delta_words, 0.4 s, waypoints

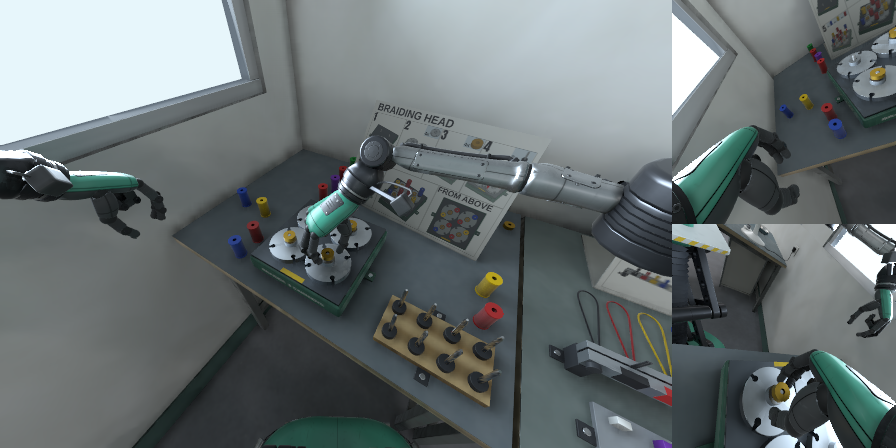R -17 378 293, 0 100 0, -92 0 -40, 34, tips 15 22 124, 24 71 126, 6 71 125, -10 40 66, -22 39 60. L -381 312 318, 0 100 0, -28 0 -96, 38, tips 15 -20 124, 24 -73 125, 6 -73 126, -10 -40 66, -21 -39 60. Base. Head 1 36. Camera 469, 0 71 71, 100 0 0

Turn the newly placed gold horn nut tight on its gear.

R left 3 ccw 32 close 1t499499500i500500500r500500500l500500500 L right 0 tipaway 0 open 1t500500500m500500500l500500500 B500500500 E501500
